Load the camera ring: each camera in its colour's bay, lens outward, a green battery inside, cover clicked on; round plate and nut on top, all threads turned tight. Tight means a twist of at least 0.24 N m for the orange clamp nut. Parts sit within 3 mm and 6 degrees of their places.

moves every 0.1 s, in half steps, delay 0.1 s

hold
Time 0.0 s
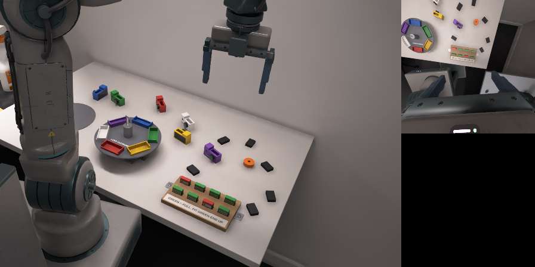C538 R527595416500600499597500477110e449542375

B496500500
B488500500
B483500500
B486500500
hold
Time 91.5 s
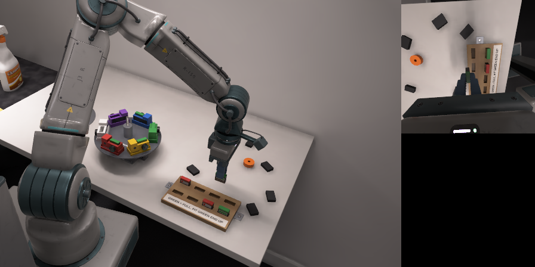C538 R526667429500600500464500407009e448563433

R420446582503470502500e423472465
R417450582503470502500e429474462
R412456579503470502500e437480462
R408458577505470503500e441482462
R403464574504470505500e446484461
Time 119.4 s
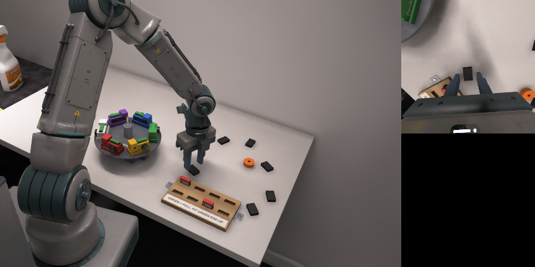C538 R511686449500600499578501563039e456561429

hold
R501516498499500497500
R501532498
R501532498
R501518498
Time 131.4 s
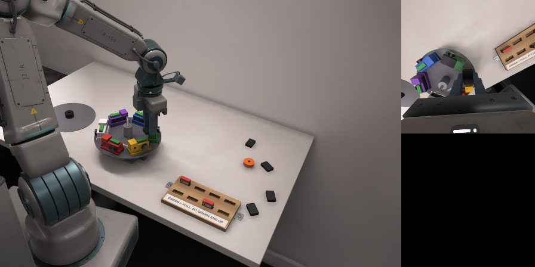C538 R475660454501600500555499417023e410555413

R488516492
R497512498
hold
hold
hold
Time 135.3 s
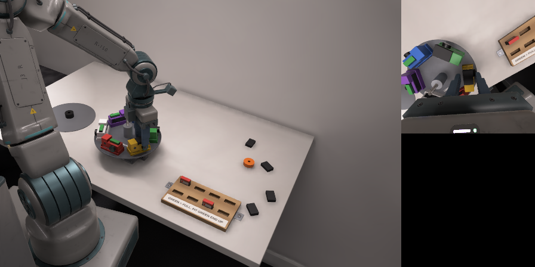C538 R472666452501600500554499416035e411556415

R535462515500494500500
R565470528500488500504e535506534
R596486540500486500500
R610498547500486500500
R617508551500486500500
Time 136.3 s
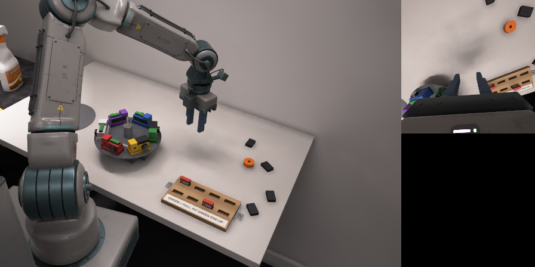C538 R516664470500600499570499429039e444571442

R612534548501486498500e596566547
R612538548503486499500e598572539
R610542547503484499500
R607546544500484500500
R595550541501486498500
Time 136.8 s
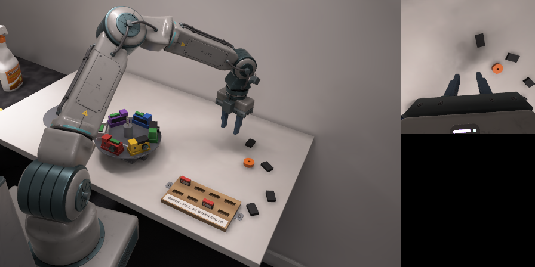C538 R545674481500600499579500439039e470590451

R580552534501486498500
R555548526501486498500
R531538515501486498500
R511522509
R502506504501496498500
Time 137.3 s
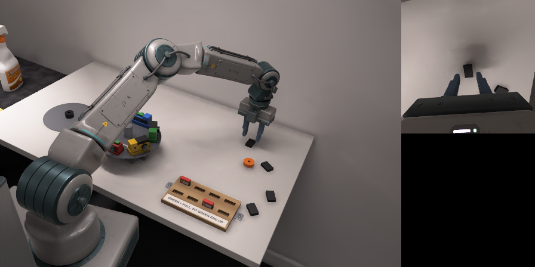C538 R560685487500600499586499449039e484603451

hold
hold
R500516500
R500532500
R500534500
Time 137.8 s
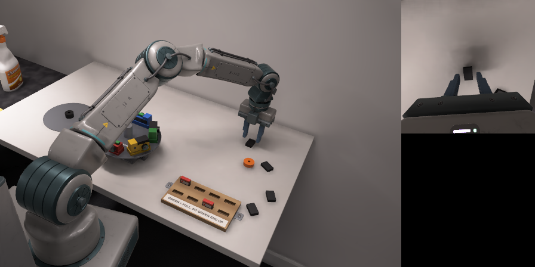C538 R560689487500600499586499449039e484604452

R500518500
hold
hold
R500500500500500500475
hold
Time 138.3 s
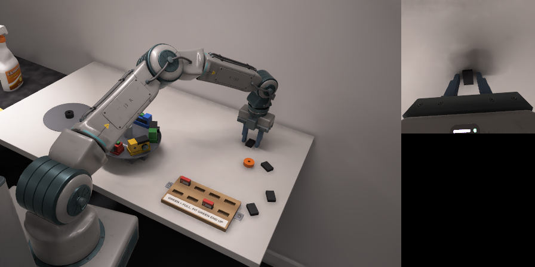C538 R560691487500600499586499449025e484605452

hold
hold
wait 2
R496484500e492494502
R488466500500496500500e483480501
R465450499500478500500e462456500
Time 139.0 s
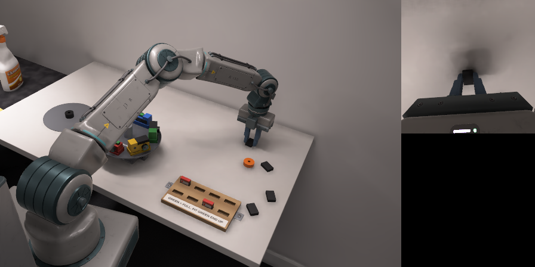C538 R559687487501600499587499451023e483604452

R438444496500460500500
R410442497500448500500
R393442496500446500500
R383446494499446502500
R380452495499446502500e411422469
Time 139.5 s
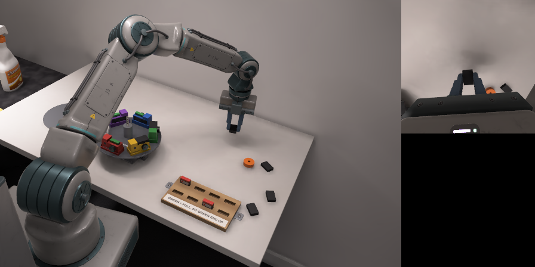C538 R537674487501600500599499489023e464583449

R377456495497446501500e411430465
R377460495498446499500e416432456
R376462494500446500500e425436447
R376466494499446502500e431440444
R373472495499446502500e439448442
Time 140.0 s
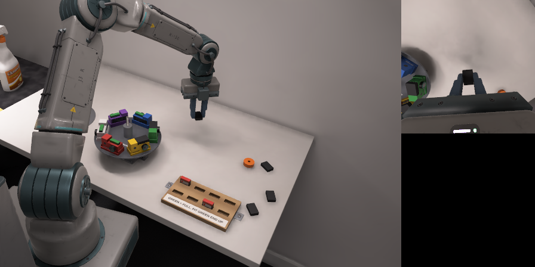C538 R506664486501600499593499536023e444566437

R373476495499446502500e445452441
R373482495500446500500
R375486496500446500500
R388496497500446500500
R408504496499448502500
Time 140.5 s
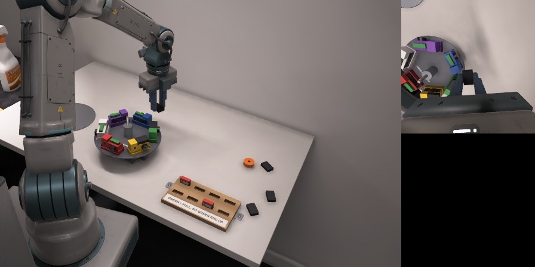C538 R475660486501600500566499575023e432556423

R438514496499456502500
R465518499500468500500
R486516500500482500500
R494510501
R498506499
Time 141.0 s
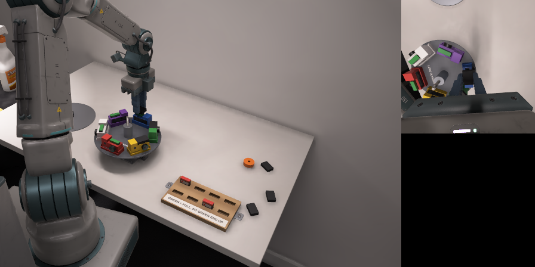C538 R466663486501600499545500589023e431555421

hold
hold
hold
R502502501
R502504501
R500506500e491504506
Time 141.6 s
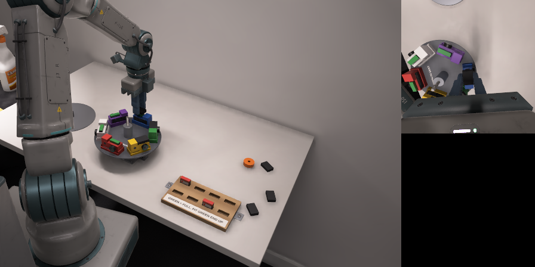C538 R466664486501600499546500589023e431555422

R501508498
R500512500
R500518500
R500526500
R500524500
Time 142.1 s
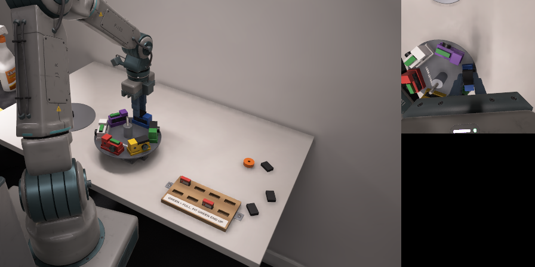C538 R466667485501600499546500589023e430556424

R500524500
R500530500
R500532500
R500530500
R500516500
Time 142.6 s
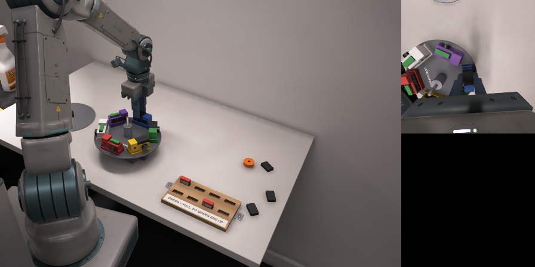C538 R466667485501600500546500589023e430557424

R500502500
R500494500
R500490500
R500488500
hold
